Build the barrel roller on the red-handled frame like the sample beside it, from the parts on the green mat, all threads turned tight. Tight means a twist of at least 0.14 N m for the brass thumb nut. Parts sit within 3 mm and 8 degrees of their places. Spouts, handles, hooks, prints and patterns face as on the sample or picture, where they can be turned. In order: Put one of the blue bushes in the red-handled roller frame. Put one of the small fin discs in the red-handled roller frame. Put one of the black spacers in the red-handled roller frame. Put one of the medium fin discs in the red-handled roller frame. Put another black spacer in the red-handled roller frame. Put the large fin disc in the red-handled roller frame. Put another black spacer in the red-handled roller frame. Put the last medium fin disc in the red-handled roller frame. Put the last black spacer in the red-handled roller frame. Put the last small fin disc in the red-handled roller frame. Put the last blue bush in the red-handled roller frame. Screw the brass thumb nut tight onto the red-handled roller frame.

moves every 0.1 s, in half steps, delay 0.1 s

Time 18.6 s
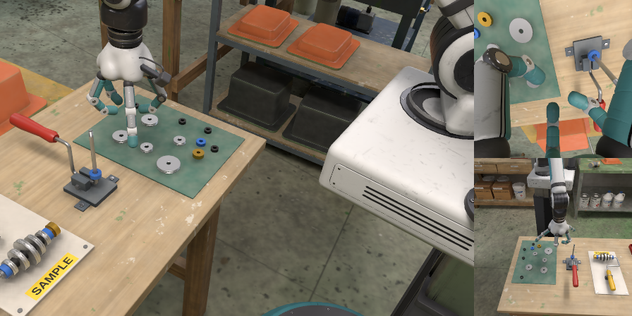C540 R462636441499600500400499502040t500472632i613464629m516523632r483523632l387463629e535504419

R553542562500464500500
R552546560502464499500
R551548558502464499500
R547552555500464500500
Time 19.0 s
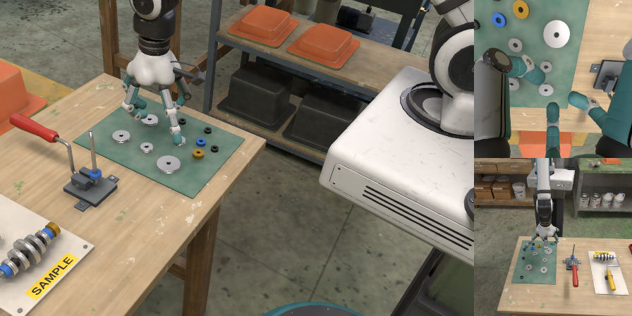C540 R473646454500600500403500475040t500472632i613464629m516523632r483523632l387463629e535506427

R546556552500466500500
R541558547502464499500
R536558541502464499500
R527554529500464500500
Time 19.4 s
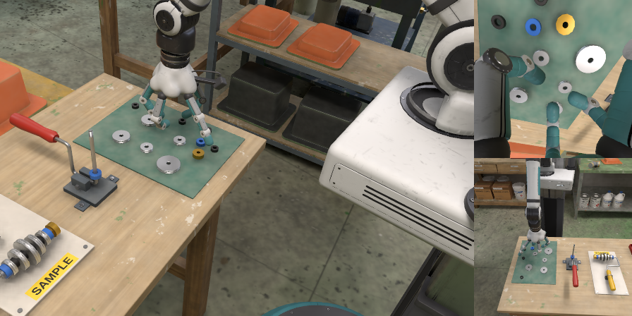C540 R482659465500600500413500450040t500472632i613464629m516523632r483523632l387463629e534512435

R518544520501466502500
R509530511501472502500
R504518505500480500500
R503508501500490500500
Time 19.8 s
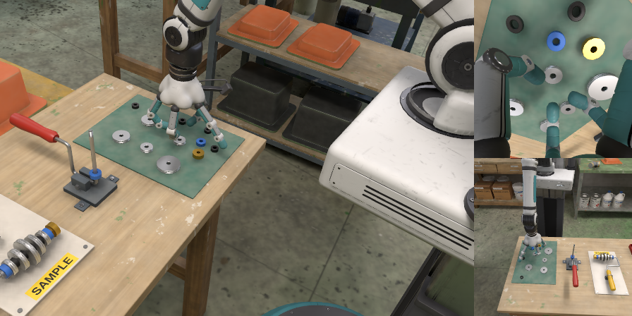C540 R485667468500600500427500432040t500472632i613464629m516523632r483523632l387463629e532518441

hold
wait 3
R502498499
hold
hold
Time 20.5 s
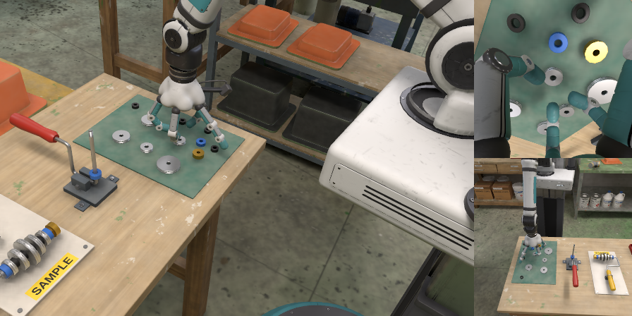C540 R485668468500600500429500430040t500472632i613464629m516523632r483523632l387463629e531519441

hold
R503506501
R503518501
R503532501
R502538499
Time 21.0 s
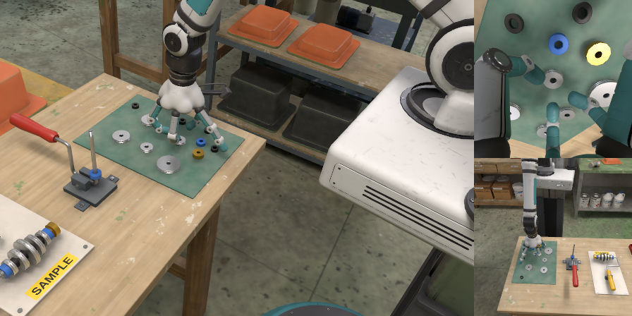C540 R485671468500600500429500430040t500472632i613464629m516523632r483523632l387463629e530520441

R502530499
R503518501
R503508501
hold
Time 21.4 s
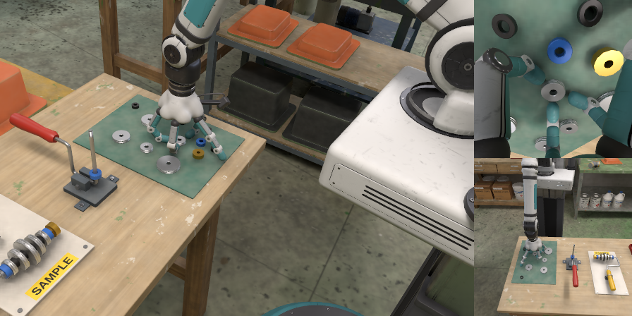C540 R485677468500600500429500430040t500472632i613464629m516523632r483523632l387463629e528525443

Rt500500501r500500501
hold
Rt500502501m499499501r501499501
Rt500505500m498496500r503497500
Rm497496500r503496500
Rt500505500m497496500r503496500
